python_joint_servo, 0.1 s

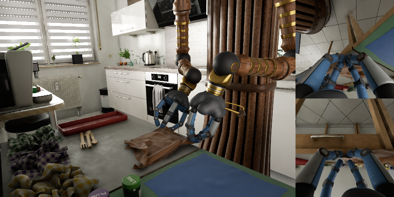R joints -47 -23 -4 110 -40 -61 17, 454 -22 781, 70 -1 -71, 51 71 49, 28, tips 0 -23 178, 24 0 178, 0 25 178, -22 0 177. L joints -30 -20 22 117 21 -83 -90, 461 169 788, 20 -29 -94, 20 95 -25, 3, tips 0 11 177, 11 -2 177, 0 -11 177, -12 3 178. Torso joints 493. Base. Camera 1007 630 1100, -58 -79 -22, -80 60 -5
right.servo_j([-0.813, -0.404, -0.064, 1.927, -0.704, -1.064, 0.294])
right.gripper.move(0.028)
right.move_thumb(0.000, -0.023, 0.178)
right.move_index(0.024, 0.000, 0.178)
right.move_middle(0.000, 0.025, 0.178)
right.move_ring(-0.022, 0.000, 0.177)
left.servo_j([-0.518, -0.349, 0.380, 2.043, 0.373, -1.454, -1.570])
left.gripper.move(0.003)
left.move_thumb(0.000, 0.011, 0.177)
left.move_index(0.011, -0.002, 0.177)
left.move_middle(0.000, -0.011, 0.177)
left.move_ring(-0.012, 0.003, 0.178)
torso.move(0.493)
base.move(0.000, 0.000, 0.000)

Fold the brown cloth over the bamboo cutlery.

right.gripper.move(0.029)
right.move_thumb(0.000, -0.025, 0.179)
right.move_index(0.024, 0.000, 0.179)
right.move_middle(0.000, 0.025, 0.179)
right.move_ring(-0.024, 0.000, 0.179)
left.gripper.move(0.000)
left.move_thumb(0.000, 0.003, 0.173)
left.move_index(-0.003, 0.000, 0.168)
left.move_middle(0.000, 0.004, 0.168)
left.move_ring(0.005, 0.000, 0.168)
